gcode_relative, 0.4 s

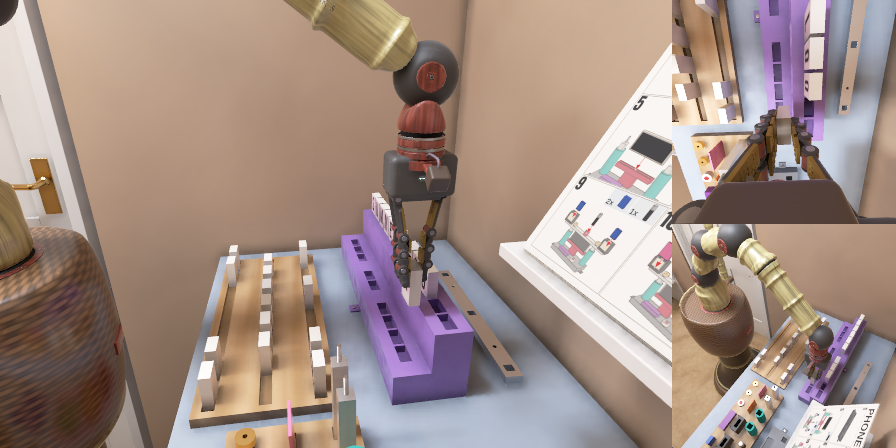R 672 -220 1001, -1 1 -100, 98 -18 -1, 17. Base. Camera 395 -714 1303, 28 88 -38, 95 -31 -2

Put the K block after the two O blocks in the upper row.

G91 G1 X38.3 Y-0.5 Z-14.3 A0.0 B0.0 C0.0 S12.2
